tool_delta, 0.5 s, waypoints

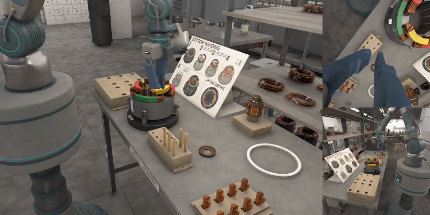R -6 335 808, 0 100 2, 60 -2 80, 13. Base. Camera 567, 0 46 89, 100 0 0

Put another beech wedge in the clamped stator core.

R432445576501498547500 B500500500
